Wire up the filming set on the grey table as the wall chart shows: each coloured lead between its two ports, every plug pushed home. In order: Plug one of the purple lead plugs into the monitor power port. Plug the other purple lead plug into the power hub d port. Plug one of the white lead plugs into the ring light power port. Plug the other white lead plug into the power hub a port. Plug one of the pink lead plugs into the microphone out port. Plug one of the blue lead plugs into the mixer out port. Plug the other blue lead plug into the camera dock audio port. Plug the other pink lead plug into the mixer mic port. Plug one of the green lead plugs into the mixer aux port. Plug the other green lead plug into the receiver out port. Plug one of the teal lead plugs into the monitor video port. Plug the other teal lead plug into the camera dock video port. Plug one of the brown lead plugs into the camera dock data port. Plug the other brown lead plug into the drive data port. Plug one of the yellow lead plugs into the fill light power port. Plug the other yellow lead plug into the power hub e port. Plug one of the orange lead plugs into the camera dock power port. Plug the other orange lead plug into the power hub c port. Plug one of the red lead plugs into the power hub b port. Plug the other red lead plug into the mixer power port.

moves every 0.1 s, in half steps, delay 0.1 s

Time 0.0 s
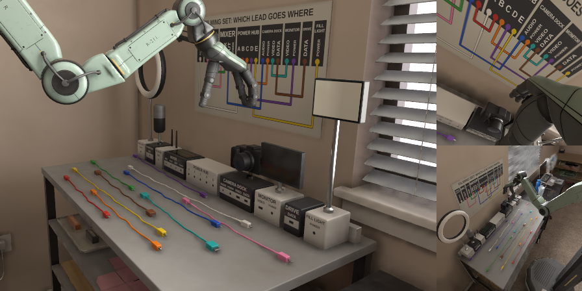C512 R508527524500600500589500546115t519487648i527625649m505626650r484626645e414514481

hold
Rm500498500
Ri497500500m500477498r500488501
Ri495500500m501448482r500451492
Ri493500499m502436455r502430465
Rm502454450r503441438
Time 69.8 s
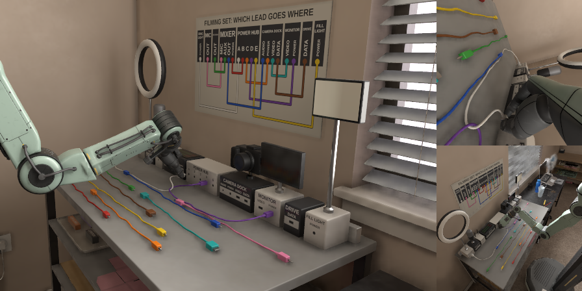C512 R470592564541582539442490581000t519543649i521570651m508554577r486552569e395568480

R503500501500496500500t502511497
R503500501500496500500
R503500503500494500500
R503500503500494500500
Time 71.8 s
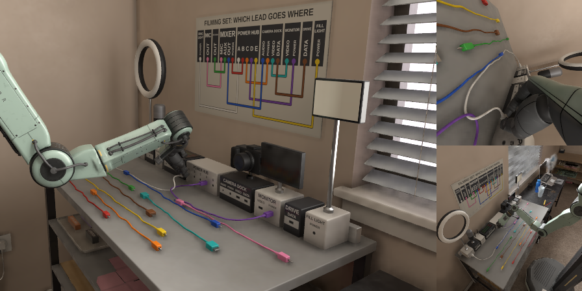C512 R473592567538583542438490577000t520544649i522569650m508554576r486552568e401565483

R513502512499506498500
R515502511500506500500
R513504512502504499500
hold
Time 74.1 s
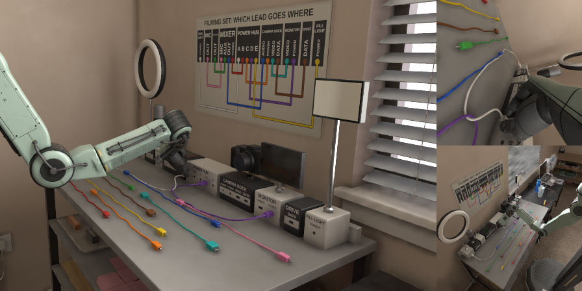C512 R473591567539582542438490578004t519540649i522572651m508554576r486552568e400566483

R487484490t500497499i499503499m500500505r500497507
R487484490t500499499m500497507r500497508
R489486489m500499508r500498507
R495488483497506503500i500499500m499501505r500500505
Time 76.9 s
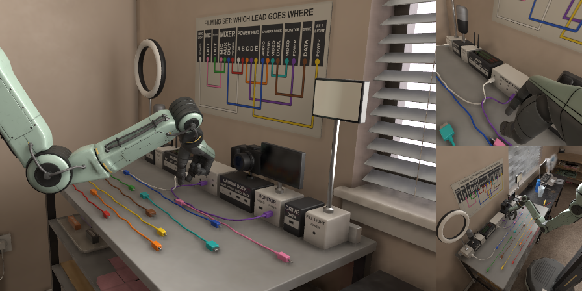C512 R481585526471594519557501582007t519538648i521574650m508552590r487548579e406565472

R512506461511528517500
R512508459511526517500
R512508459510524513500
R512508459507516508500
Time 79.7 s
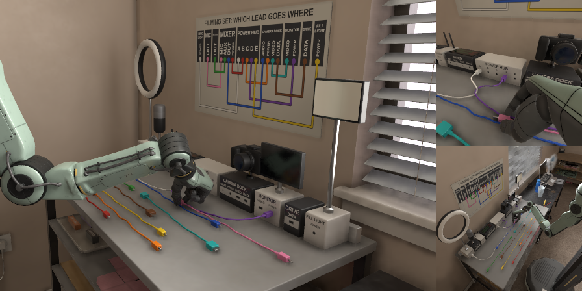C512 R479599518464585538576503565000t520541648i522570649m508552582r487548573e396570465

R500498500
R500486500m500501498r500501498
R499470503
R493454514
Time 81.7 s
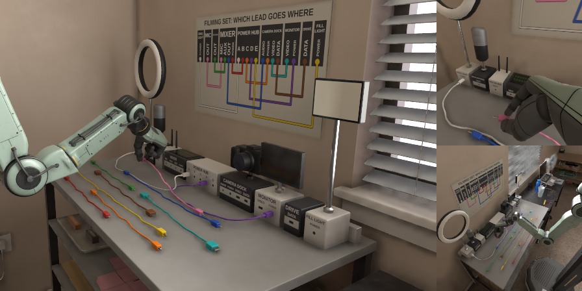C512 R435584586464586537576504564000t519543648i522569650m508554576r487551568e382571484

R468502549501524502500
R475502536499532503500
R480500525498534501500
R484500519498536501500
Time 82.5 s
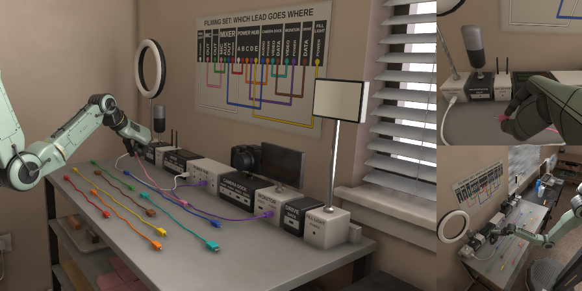C512 R427585599483585549598508520000t519543648i522569650m508554576r487551568e374571490

R489502515499536503500
R489502515499534503500
R486500514499534503500
R485500517499536503500t503512496
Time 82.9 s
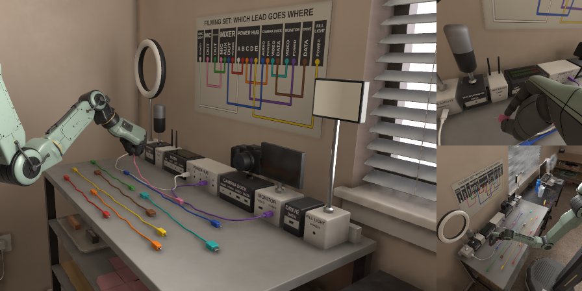C512 R424585602495585552599510493000t519543648i522569650m508554576r487551568e372569496

R485502521499536503500
R485502523499534503500
R485502523499534503500
R484502524499536503500
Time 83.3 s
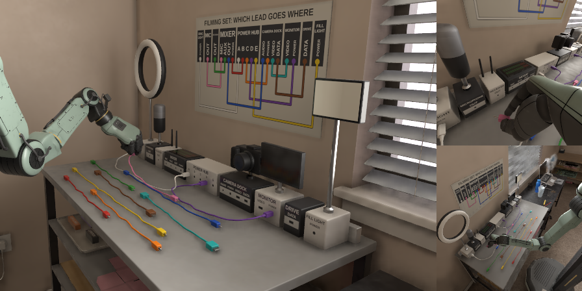C512 R422585607506585552595511469000t520543648i522569650m508554576r487551568e371566503

R484502526501536502500
R486504525501534502500
R488506524499534503500
R491506525499534503500
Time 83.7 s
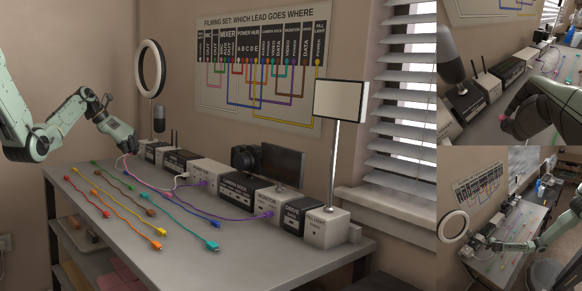C512 R419586612519585549582513445000t520543648i522569650m508554576r487551568e369560515

R494506524501536504500t501510497i502489497
R497508525501536504500t501511496i502488496
R500510526501534502500
R506512526501530502500
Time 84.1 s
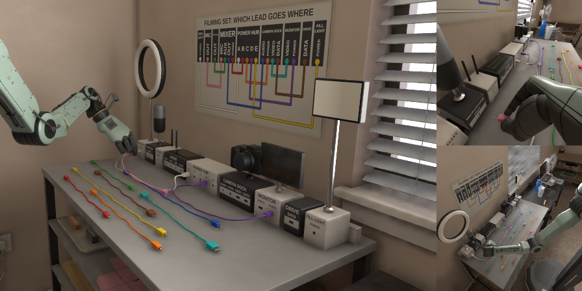C512 R419588617531585542564515424000t520543648i522569650m508554576r487551568e369551528

R511514523501526502500
R519516520501518502500
R520518518501508502500
R513512510
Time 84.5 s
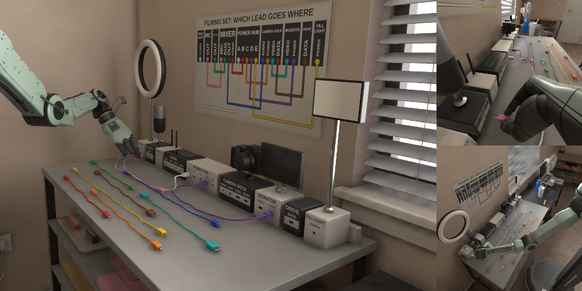C512 R422592622537585537550515415000t520542648i522569650m508554576r487551568e371539540

hold
Rt502510498i501490497
Rt502505499i501494498m500500499r500501499
Ri501495498m500499500r500501500
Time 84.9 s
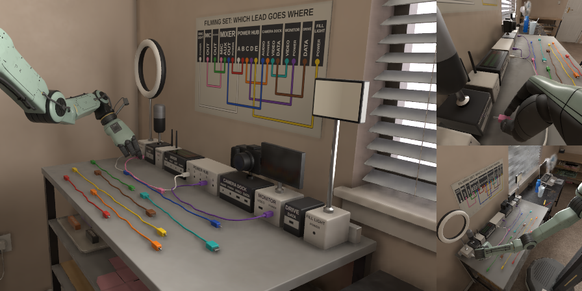C512 R423593623537585537550516415001t520542648i522569650m508554576r486552567e372537542

R503500501503500501500
R503500503505500502500t501506498
R504500500504502505500m500501500
R504498499504502505500
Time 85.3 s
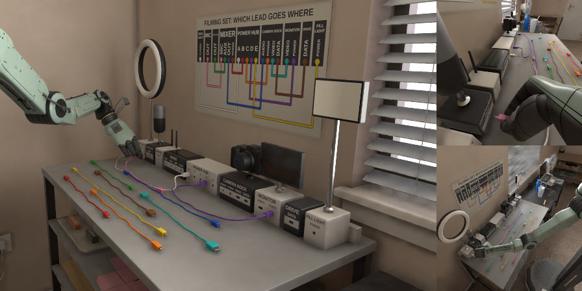C512 R424593623536585539549518415000t520542648i522570650m508553576r486552568e372537541

R503498501505500502500
R503500501505500502500
R502500499503500503500
R502500499504500505500
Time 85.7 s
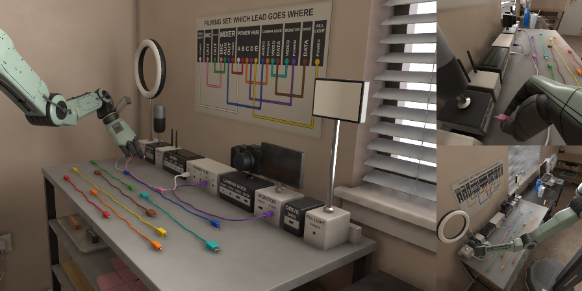C512 R424592624534584542548523415001t520542648i522570650m508554576r486552568e373539540

R502502499504500505500
R503500501505502502500
R503498501505502502500
R502500499503500503500
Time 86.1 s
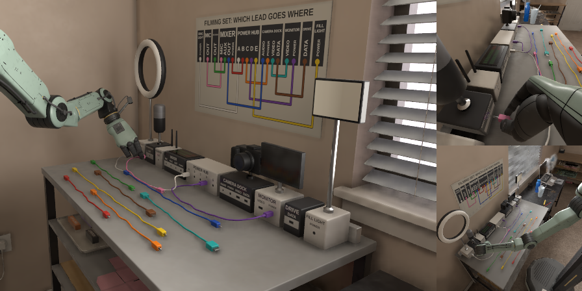C512 R425593624532584545547527416001t520542648i522570650m508554576r486552568e374540538

R504500499504500505500
R504500500506500504500
R504500500505500502500
R502500499505500502500
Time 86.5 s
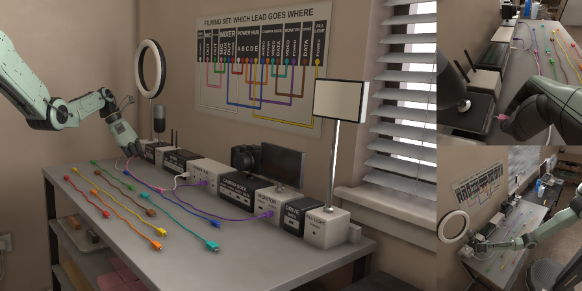C512 R425593624529583548546532417001t520542648i522570650m508554576r486552568e375542537

R503500501503502503500
R503500503503502503500
R506498504503500503500
R509500505
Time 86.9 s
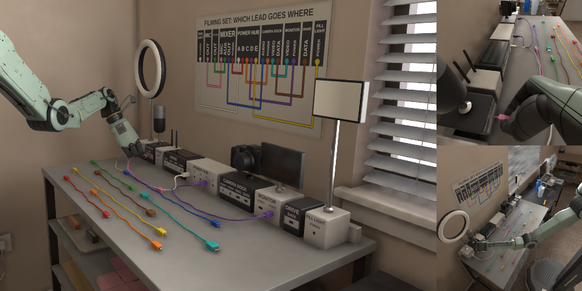C512 R426593625528582550544535417001t520542648i522570650m508554576r486552568e376542536

R509498507
R509500507
Ri501492498
Rt502507498i501490497
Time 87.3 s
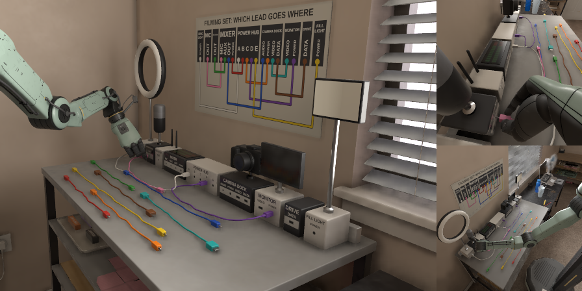C512 R428592626528582550545535418001t520542648i522570650m508554576r486552568e377541537

Rt502505499i501492498
Rt502507498i501491497
R503500501t502511497i502488496r500499500
R505500502502502499500t503519493i503480492
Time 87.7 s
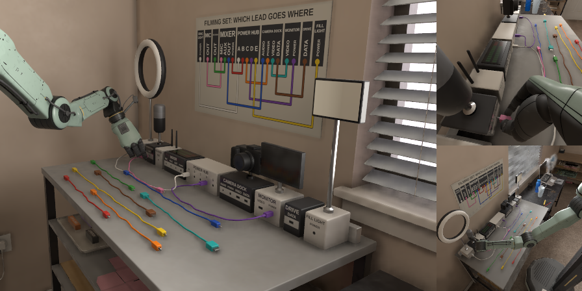C512 R428593626528582550544535418001t519542648i522569650m508554576r486552568e377540538

R507502506502504499500t504525490i505475489
R507502508501506497500t505526490i505474488
R508500510503508497500i505473488
R508502510503508497500
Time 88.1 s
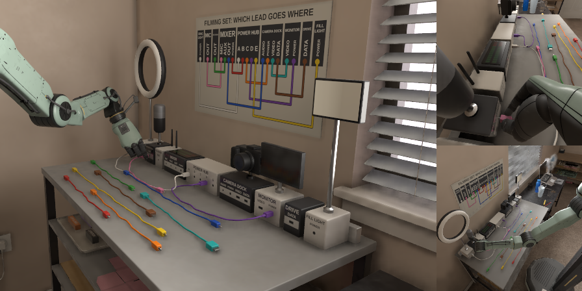C512 R429593627530581550542535416000t518544647i522569649m508554576r486551568e377539539

R511502511503508497500
R511500513501508497500
R512500515502506499500
R511502513t508523491
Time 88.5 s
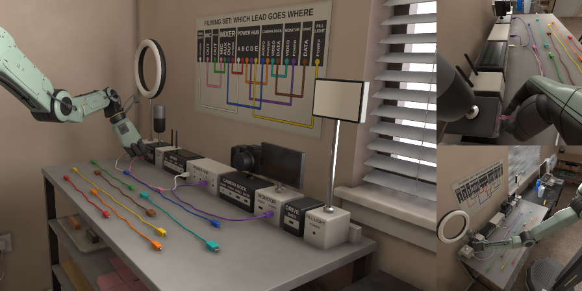C512 R429593628535580548537535414000t516545647i523569650m508554576r486551568e377535542

hold
hold
R505502502500496500500t509521493i503476490
R503500501500492500500t509517495i502479492
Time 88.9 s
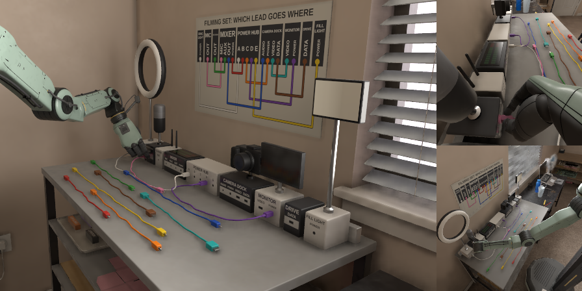C512 R430593628534580549538536415000t518544647i524569650m508554576r486551568e378535542

R501500497498490501500t508514495i501482493
R500500496498490501500t507512496i501484494
R499502496t507512496i502486495
Rt507512497i502488496
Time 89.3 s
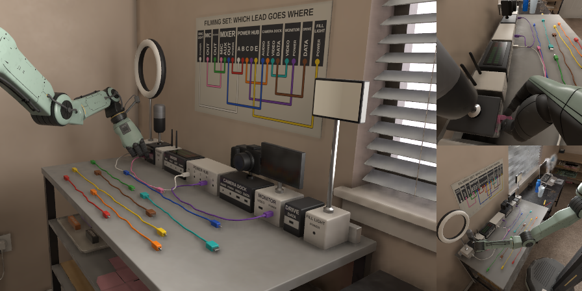C512 R430593627531581550543535417000t519543648i522569650m508554576r486551568e378538539

Rt506511497i501489496
hold
Rt504508498i501492497
R501500502t501503499i500497499
Rt499500500i501500500
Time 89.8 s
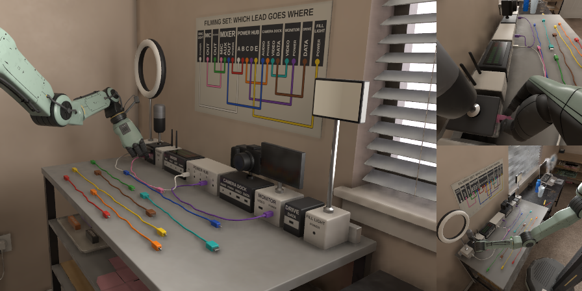C512 R430593627531581550543535417001t520542648i522569650m508554576r486551568e377538539

R501498502t500499500i500501500
R500496500
R497494499t501499500i500501500
R494490496t500498500
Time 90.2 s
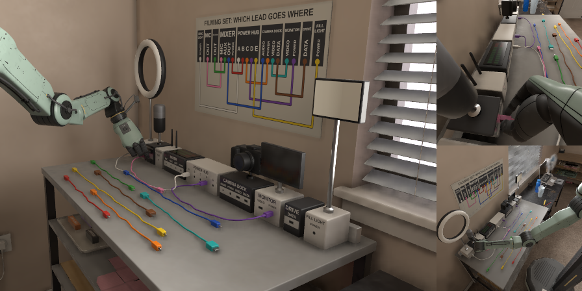C512 R430592627531581550543535417003t520541648i522572650m508554576r486551568e377538539

R491484493
R489482489t500499500i500499499
R487484490m500500501r500499501
R487486490i499501500m500498505r500498506
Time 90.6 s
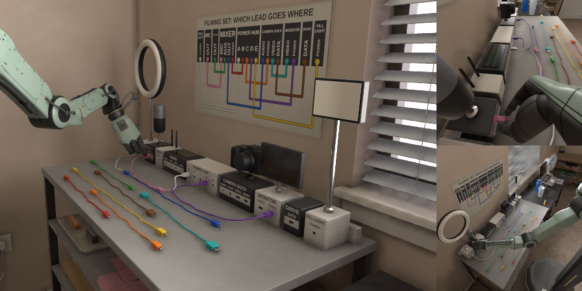C512 R427589626531581550543535417005t520539648i522571650m508554576r487551568e376540538

R493490483498492501500t500499500i499502501m500496507r500497508
R499494477497484499500i499502501m500500506r500498508
R503494471497478497500m500500504r500499506
R503494469496472495500m500500503r500500504
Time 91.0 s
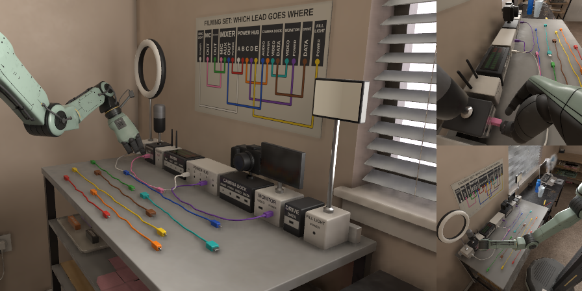C512 R426587622527582551550534420006t519538648i521574650m508552583r487548576e375545533

R503496469496468495500m500500503
R503496469496466495500m500500503
R503496471496466495500m500500503
R504496473495466493500m500500503
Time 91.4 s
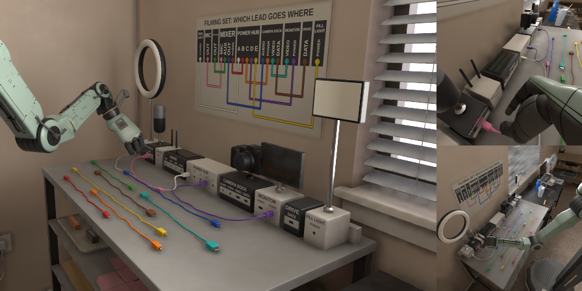C512 R426585614515583554572529436005t520538648i521574650m508552587r487548579e375557520

R503498475495464493500
R503500475497464493500
R505500474500466494500
R504498477500466494500
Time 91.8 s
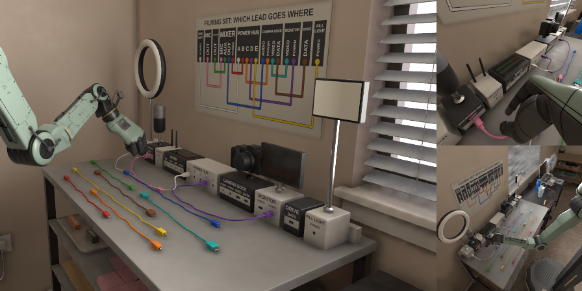C512 R426585609505584554586524455005t520538648i521574650m508552589r487548579e374562512

R504498477499466492500
R502500478500466494500
R502500478500466494500
R504500477500466494500
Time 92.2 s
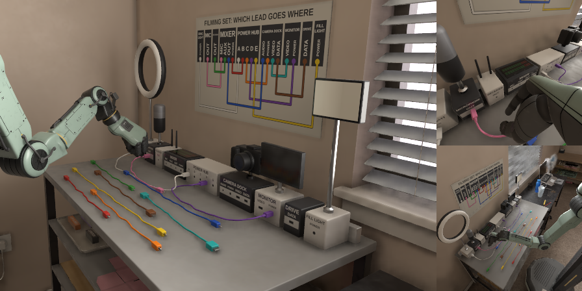C512 R426585603494584553597518483005t520538648i521574650m508552589r487548579e374568499

R504500477500466494500
R504500477502466493500
R503502475502466493500
R501502476502464493500
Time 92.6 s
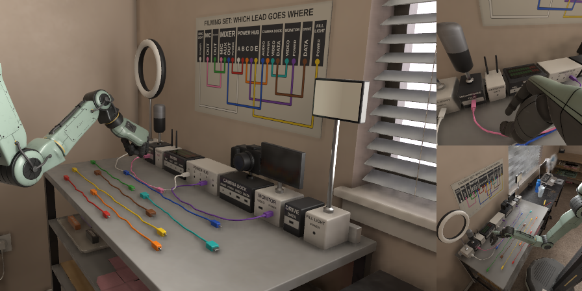C512 R427585598484585550599513509005t520538648i521574650m508552589r487548579e374571491

R501502476504464494500
R502504473504466494500
R503504471502466495500
R503504471502466495500
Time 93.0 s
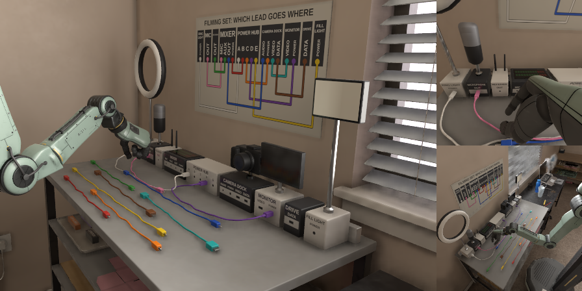C512 R427586592475585546593507536005t520538648i521574650m508552589r487548579e374573483

R503506469504468494500
R502506467505474496500
R501506465501484497500
R499506466500492500500
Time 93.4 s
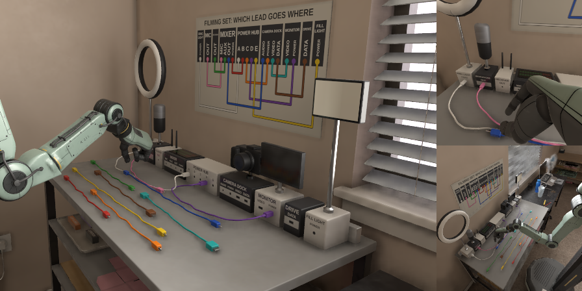C512 R427587585470585543585503553005t520538648i521574650m508552589r487548579e374574478

R498506479
R500502494500500500500
hold
hold
R491512510
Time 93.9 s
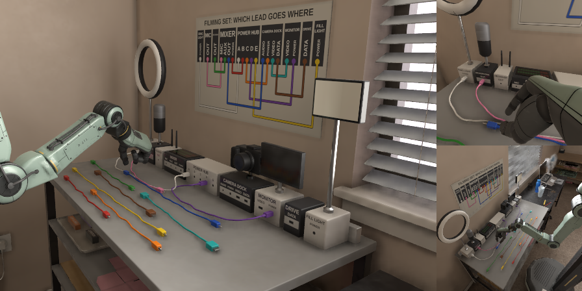C512 R427588581469585542584503555005t520538648i521574650m508552589r487548579e372574475

R482522520
R478528526
R480530525
R485530517
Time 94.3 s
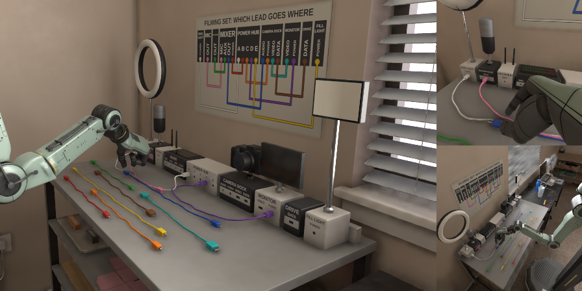C512 R424592585469585542584503555005t520538648i521574650m508552589r487548579e371574475

R494528507
R498522501
R500516500
R500510500
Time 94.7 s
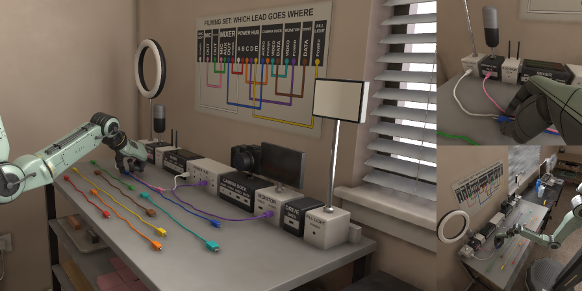C512 R422598588469585542584503555005t520538648i521574650m508552589r487548579e370574475

Ri500501500
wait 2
Ri499502500
R497508499
hold
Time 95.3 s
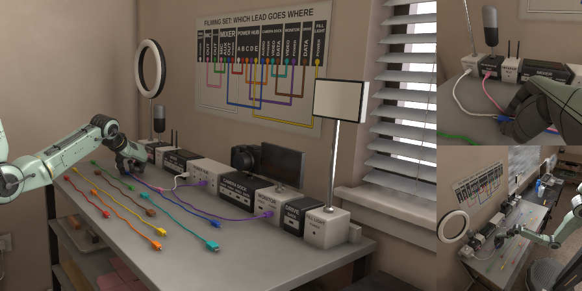C512 R422598588469585543584503555005t520538648i521573650m508552589r487548579e370574474

hold
hold
R500510500i499502501
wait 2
R497510499
hold
Ri499503501
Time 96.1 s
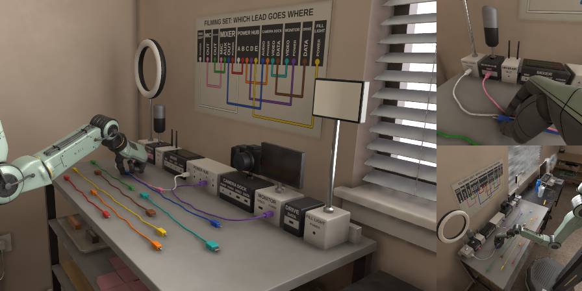C512 R422598588470585543584502555005t520538648i521573650m508552589r487548579e370574474

R498512501
hold
R497514499i499504501
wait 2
Rt500502500i500498500
Rt500504500i500495500
hold
